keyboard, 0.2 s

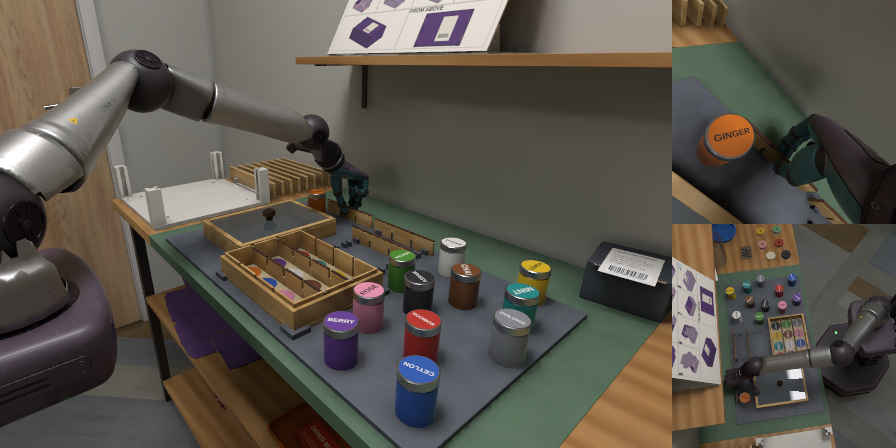R 30 352 1003, 9 99 -5, 67 -3 74, 10, tips 15 34 125, 20 60 125, 5 58 125, -10 40 66, -21 39 60. Base. Camera 394, 0 37 93, 100 1 0

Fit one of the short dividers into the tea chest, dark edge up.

> d1 r16 s1 i1 e4 j3 z2 index 2 -1 0 middle 0 2 0
